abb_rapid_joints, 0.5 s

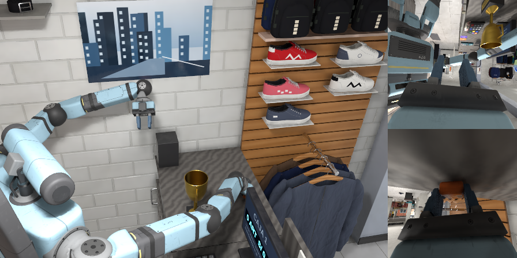R joints 78 22 -101 36 -109 45 -146, 905 -384 902, 54 -18 -83, 15 98 -12, 46. L joints 98 15 -82 59 138 -103 -90, 652 33 1275, -55 -45 -71, 58 -82 7, 34. Torso joints 332. Camera -337 -862 2118, 70 45 -54, 55 -83 2
T_ROB_R: MoveAbsJ [78.5,22.1,-101.2,36.0,-108.9,45.1,-146.1], vmax, fine, tool0;
T_ROB_R: g_MoveTo 45.6;
T_ROB_L: MoveAbsJ [98.0,14.6,-81.8,58.8,137.9,-103.3,-90.4], vmax, fine, tool0;
T_ROB_L: g_MoveTo 34.4;
Set_torso [332.3];

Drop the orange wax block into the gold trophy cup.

T_ROB_R: MoveAbsJ [81.7,26.0,-102.3,44.6,-111.3,47.9,-141.1], vmax, fine, tool0;
T_ROB_R: g_MoveTo 35.8;
T_ROB_L: MoveAbsJ [98.0,14.5,-81.8,58.7,137.8,-103.3,-90.4], vmax, fine, tool0;
